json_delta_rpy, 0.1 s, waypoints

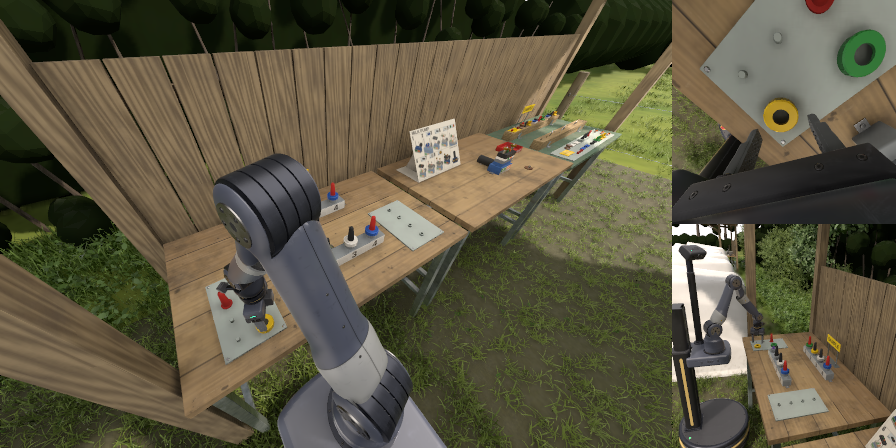R 401 116 913, 0 0 -100, 91 -41 0, 68. Base. Camera 11 108 1579, 62 -41 -67, -55 -84 0

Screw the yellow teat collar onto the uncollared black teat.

{"arm": {"position": {"x": -1.6, "y": 6.2, "z": -5.5}, "rotation": {"roll": 0.0, "pitch": 0.0, "yaw": 0.8}}, "base": {"forward": -0.2, "left": -0.5, "turn_left": 0.0}}
